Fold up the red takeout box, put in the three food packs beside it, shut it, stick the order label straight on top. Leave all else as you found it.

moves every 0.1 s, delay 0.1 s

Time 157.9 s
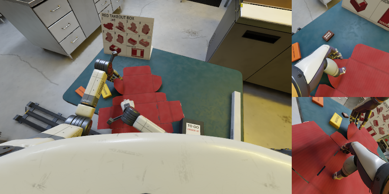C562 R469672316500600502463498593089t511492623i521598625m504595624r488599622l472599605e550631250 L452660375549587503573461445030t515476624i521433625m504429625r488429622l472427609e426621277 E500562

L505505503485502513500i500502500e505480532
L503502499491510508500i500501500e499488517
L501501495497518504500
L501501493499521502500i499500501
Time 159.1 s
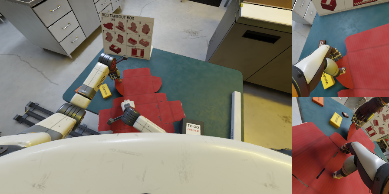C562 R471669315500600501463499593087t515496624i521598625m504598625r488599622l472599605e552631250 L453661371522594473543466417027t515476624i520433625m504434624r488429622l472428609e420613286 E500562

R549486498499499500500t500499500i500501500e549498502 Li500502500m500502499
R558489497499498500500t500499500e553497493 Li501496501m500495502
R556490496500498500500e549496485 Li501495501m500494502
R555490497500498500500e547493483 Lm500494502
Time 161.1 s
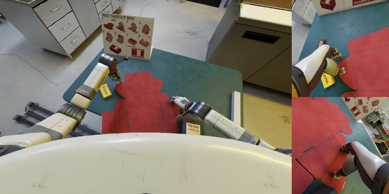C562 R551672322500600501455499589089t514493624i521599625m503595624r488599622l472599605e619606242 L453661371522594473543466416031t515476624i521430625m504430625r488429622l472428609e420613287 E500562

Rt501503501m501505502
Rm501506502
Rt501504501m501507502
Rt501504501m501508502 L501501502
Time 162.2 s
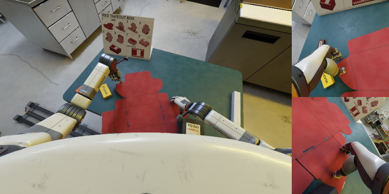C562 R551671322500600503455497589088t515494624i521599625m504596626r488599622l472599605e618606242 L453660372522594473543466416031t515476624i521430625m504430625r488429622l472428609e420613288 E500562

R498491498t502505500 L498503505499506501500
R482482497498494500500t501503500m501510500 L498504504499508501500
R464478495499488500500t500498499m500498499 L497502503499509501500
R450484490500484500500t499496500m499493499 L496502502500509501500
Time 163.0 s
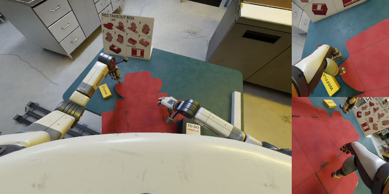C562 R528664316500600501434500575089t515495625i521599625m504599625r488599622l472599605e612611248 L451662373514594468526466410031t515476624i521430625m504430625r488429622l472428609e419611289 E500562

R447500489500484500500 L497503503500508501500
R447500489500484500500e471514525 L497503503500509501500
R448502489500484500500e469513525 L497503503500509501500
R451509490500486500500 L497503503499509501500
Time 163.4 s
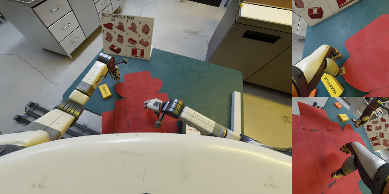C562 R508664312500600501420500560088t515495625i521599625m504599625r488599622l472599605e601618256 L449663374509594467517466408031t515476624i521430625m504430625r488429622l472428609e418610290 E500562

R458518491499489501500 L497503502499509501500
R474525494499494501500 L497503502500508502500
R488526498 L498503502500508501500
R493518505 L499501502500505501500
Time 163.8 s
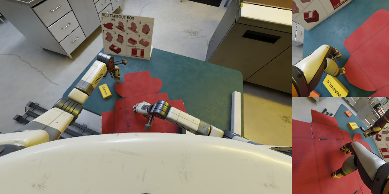C562 R493671309499600501413499549088t515495625i521599625m504597624r488599622l472599605e589623262 L448664375502594466506465406031t515476624i521430625m504430625r488429622l472428609e418608292 E500562

R491513509
R493512509
R497511506499500498500t499506501m500508502
R501511502t499508501m499510502
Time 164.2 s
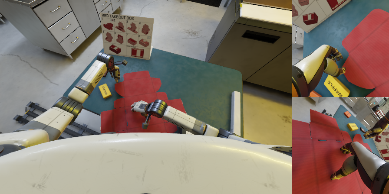C562 R490672312498600501413498549091t516489623i521598625m504591623r488599622l472599605e586623264 L447664375501594466504466406031t515476624i521430625m504430625r488429622l472428609e417608293 E500562

Rt499509502m499511503
Rt499511502m499513503
Rt499511502m499514502
Rt499511502m499515502
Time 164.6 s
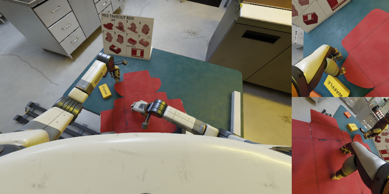C562 R490671312498600502413497549089t516492624i521599625m504594625r488599622l472599605e585624264 L447664375501594466504466406031t515476624i521430625m504430625r488429622l472428609e417608293 E500562

Rt498511501m499515501 L499502502
Rt498511502m499515501 L499505502
L498510501
Rm499512500 L498516500
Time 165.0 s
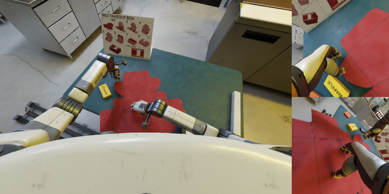C562 R490671312499600502413498549088t515496624i521599625m504598626r488599622l472599605e586623264 L447665376501594466504465406031t515476624i521430625m504430625r488429622l472428609e417608293 E500562

L497518500
L499516498
Rm500508499 L502509495
Rt499506501 L505504491
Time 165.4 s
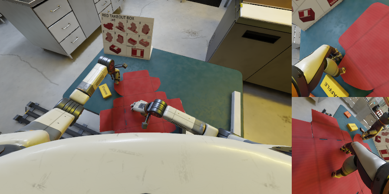C562 R490671312499600502413498549089t515496625i521599625m503603626r488599622l472599605e585624264 L447670375502594466504466406031t515476624i521431625m504430625r488429622l472428609e418609292 E500562

Rm500505500 L507504488
Rm500502500 L507502488
Rt499506501m501501501 L507498490
Rm501500501 L506496493i502509499
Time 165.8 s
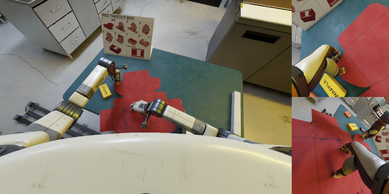C562 R490671312499600501413499549091t515495625i521599625m504604625r488599622l472599605e586624264 L448669371501594467505467406037t515476624i519420626m504427626r488429622l472428609e417611288 E500562

Rt499506501m501500501 L505497495i502514499m500503500
Rm500499501 Li502517498
Rm500498501 Li502519498m500505499
Rt498507501m500498501 Li502520497m500505499
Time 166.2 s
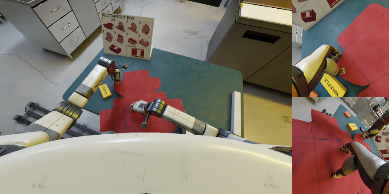C562 R490671312499600501413498549091t516494624i521599625m504603625r488599622l472599605e586624264 L449667371501594467505467406037t515476624i520420626m504427626r488429622l472428609e417611288 E500562

Rt498508501m500497501 Li501521497m500505499
Rt497510501m499499502 Li501520496m500501500
Rr500501500 L503503497499501498500i500520496m500499500
Rt497512502 L501501496497501492500i500520495
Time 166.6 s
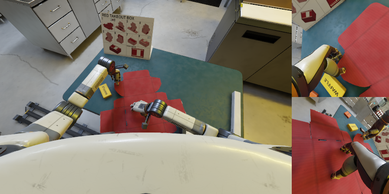C562 R490671312498600502413498549092t516491623i521599625m505599624r488599622l472599605e586624264 L449667371501594467505467406032t515476624i522426626m504432625r488429622l472428609e417611288 E500562

L499499496495501485500
Rt497513502m498501502 L498498497493501480500i500520495
Rt497513502 L498498497493501479500
Rt497514502 L498497497493501478500
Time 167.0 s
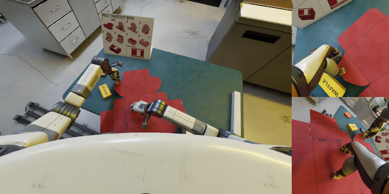C562 R490671312498600502413498549091t515492624i521599625m505598625r488600622l472599605e586623264 L448665371521590462498462408031t515476624i522430625m504430625r488429622l472428609e414610288 E500562

Rm497502502 L498498496494500478500
L498500496495497480500
Rt498514502m497503502 L499503494495493483500i499515496
Rt498514502 L500504494495490484500i499514496e496505490
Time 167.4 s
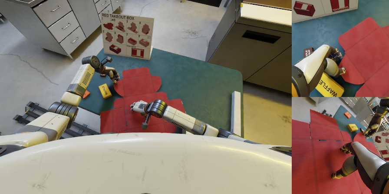C562 R490671312498600502413498549090t514493624i521599625m505598625r488600622l472599605e586623264 L447663371542581460491459409029t515476624i522433625m504430625r488429622l472428609e413610288 E500562

L500505493495489485500i499513496
Rt499514502 L500506493495489485500i499512497
Rm497504501 L500506493495488486500i499511497
Rt499513502 L501504496497485489500i499505499
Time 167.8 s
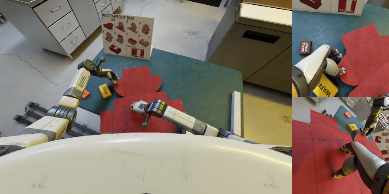C562 R490671312498600502413498549088t514495624i521599625m504598626r488600622l472599605e586623264 L447664370564568465498456410025t516476624i521441623m504430625r488429622l472428609e412613283 E500562

Rm497503501 L501502498498482494500i500501500
Rt500512502 L502502498498481498500i500499501
L502501498498480499500i500496501
Rm497504501 L503501498499480499500i500495501
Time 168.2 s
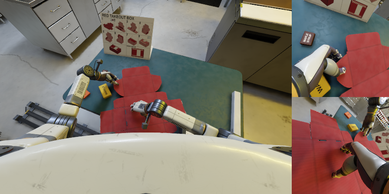C562 R490671312499600502413498549088t514496625i521599625m504599626r488600622l472599605e586623264 L448664369574564478514454413026t515476624i521440624m504430625r488429622l472428609e412616277 E500562

L504501498499480498500i500494501
Rt501511502 L504501499499480499500i500494501
Rm497503501 L503501499499480499500i500495501
L502500500500483500500i500496501
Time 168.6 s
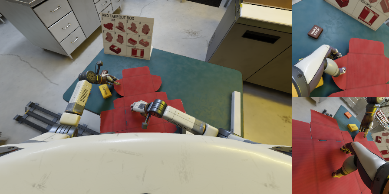C562 R490671312499600502413498548088t514496625i521599625m504599626r488600622l472599605e586623265 L450664369578563498536452420030t515476624i520433625m504430625r488429622l472428609e413621268 E500562

Rt501510501 L501498502500485501500
L499497503501487502500i501498500
Rt502509501 L500496504501487503500
L500495502502488504500
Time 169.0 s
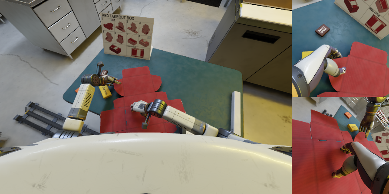C562 R490671312499600502412498548088t514496625i521599625m504599626r488600622l472599605e586623265 L450662369576564513552454428031t515476624i521429626m504430625r488429622l472428609e417624263 E500562

Rt502509501 L501491502502488505500i500501500
Rm497504500 L501490501502488505500i500502500
Rt502509501 L501490502502489505500
L501493502502492503500
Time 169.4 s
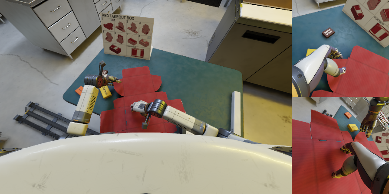C562 R490671312499600501412498548088t514496624i521599625m503600625r488600622l472599605e586623265 L450658370568568528567460437032t515476624i521429626m504430625r488429622l472428609e423627259 E500562

Rt502508501
hold
Rm498502501 L499501502
Rt503507501
hold
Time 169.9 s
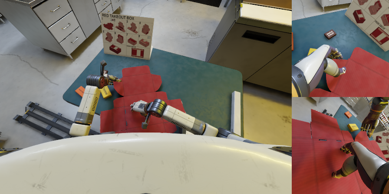C562 R490671312499600501412499548088t514496624i521599625m503600625r488600622l472599605e585623265 L450657370566568531569461439032t515476624i521430626m504430625r488429622l472428609e424628258 E500562

Rt503506502m499501502
L499502501m501501500
hold
Rt502505501m499501501 L499502501
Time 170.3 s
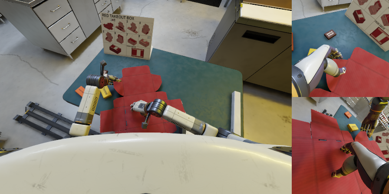C562 R490671312499600502413498548088t515496625i521599625m503600625r488600622l472599605e585623265 L450657370566568531569461439032t515476624i521430626m504429626r488429622l472428609e424628258 E500562

hold
Rm499500501 Lm500502499
Rt502504501
Rt501501500m500499500r500499500 L500501502497500502500
L501502504491500506500m499502499
Rm500498501 L503503506486499510500
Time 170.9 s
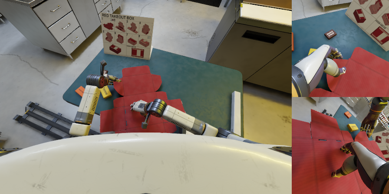C562 R490671312499600501413498549088t515496625i521599625m504600625r488599622l472599605e585623265 L450658370565570530570461440031t515476624i521430626m505430625r488429622l472428609e424627258 E500562

R505512499t501501500m500498501 L503503508483499512500
R505511499 L503504507483499512500
L503503507483499511500e505486537
R505510499 L504504507483499511500e501483538
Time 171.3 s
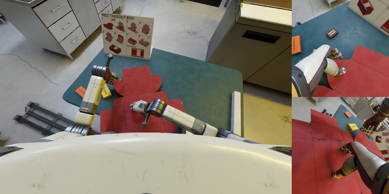C562 R490671312499600501413499549089t515495624i521599625m504600625r488599622l472599605e585624264 L450660371554583514576460449031t515476624i521430626m503431625r488429622l472428609e427625269 E500562

L503503508483499512500e501480539
R505509499m500497501 L502503506486502510500m501501500e503483532
L502501502492509507500
Rm499497501 L501501498496515503500m501500500
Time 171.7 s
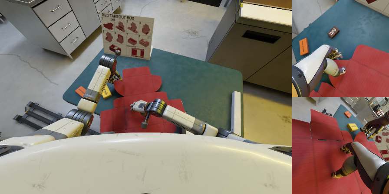C562 R490671312499600501413499549089t515495624i521599625m504600625r488599622l472599605e585623264 L451661373542591496581461457031t515476624i521430626m504431625r488429622l472428609e428618283 E500562

R504508498m499497502 L501501497499518502500
Rm499496502 L501501497499518501500
R504507499 L501502497499519501500
Rt501501500 L501501496499519501500i500501500
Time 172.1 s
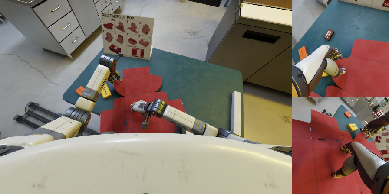C562 R490671312499600502413498549089t515496624i521599625m504600625r488599622l472599605e586623264 L451661371537592486571462440032t515476624i521429626m505430625r488429622l472428609e425617284 E500562

L502501496499519502500
R504506499t500501500m500496501 L502501496499518502500i499504499
Rm500496501 L502502496499518501500i499505499m499501500
L502502496499516500500i499507499
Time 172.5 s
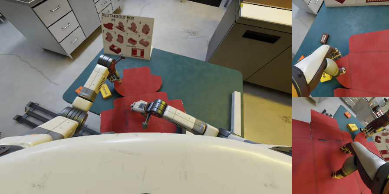C562 R490671312499600502413498549089t515495624i521599625m504599626r488599622l472599605e586623264 L451661369530592476555463425034t515476624i521426626m505430625r488429622l472428609e422616284 E500562

Li500508499
Li500508499
L502501499
Li500507498
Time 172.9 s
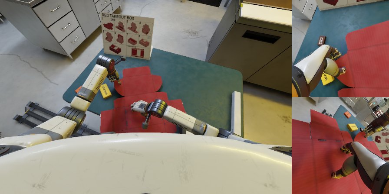C562 R490671312499600502413498549089t515495624i521599625m504599625r488599622l472599605e586623264 L451661369527592473546463420032t515476624i521429626m504431625r488429622l472428609e420615284 E500562

hold
Rt500502501 Li500506499
hold
Rt499502501 L501501500499500500500
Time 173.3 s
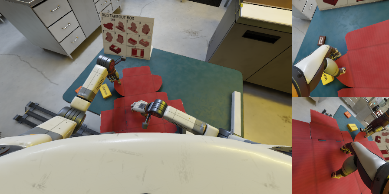C562 R490671312499600502413498549089t515495624i521599625m504598626r488599622l472599605e586623264 L451661368527592473546463420030t515476624i521431625m504431625r488429622l472428609e420615284 E500562

L501501502493500501500
L500501505486499501500i500503500
Rm499497500 L500500508482499500500
R503506500 L499500507481499500500i500501500
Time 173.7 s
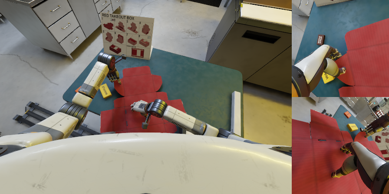C562 R490671312499600502413498549088t515495625i521599625m504599626r488599622l472599605e586623264 L451661369527589463547454425029t515476624i521433625m504431625r488429622l472428609e422613288 E500562

L501500502486501499500
L502499498492501499500i501499500
L502500497497501499500i501499500
L501500498i501499500
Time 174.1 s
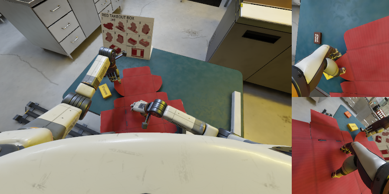C562 R490671312499600501413499549088t515495625i521599625m504598625r488599622l472599605e586623264 L451661369528581448546442433030t515476624i521431625m504431625r488429622l472428609e427607297 E500562

R503505500t500502499m500497501
hold
hold
R503499500 Li499502499
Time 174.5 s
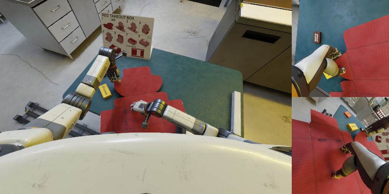C562 R490671312499600501413498549088t515495624i521599625m504598625r488599622l472599605e586623264 L452661368528581448546441433031t515476624i522430626m504431625r488429622l472428609e427607297 E500562

R504492499499501499500
R509476500499505499500t500500501m500497501
R516465500499510500500t500499501m500499501
R531470503500513500500m500502500
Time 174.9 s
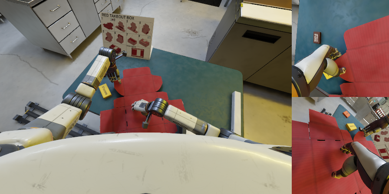C562 R492666311500600501415499552086t515496624i521599625m504596626r488599622l472599605e587623263 L452661368528581448546441433030t515476624i521431625m504431625r488429622l472428609e427607296 E500562

R546487506500513500500m500503499 Li500500501
R556499510500512499500
R558501510499512500500 Li500500501
R558501510500512500500
